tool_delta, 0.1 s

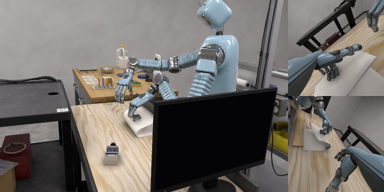R -100 461 1578, 12 99 10, -41 14 -90, 108, tips 16 23 126, 25 155 127, 7 155 127, -11 156 122, -28 156 103. L -26 499 1314, 18 98 12, 95 -20 25, 5, tips 118 -57 67, 22 -79 114, 5 -78 113, -11 -77 110, -34 -114 107. Camera 562, 1 27 96, 100 -3 0

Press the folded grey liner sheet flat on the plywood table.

Rt500500500m500500500r500500500l500500500 L502512512495499503499t500498500i500500500m500499500r500500500l500501500
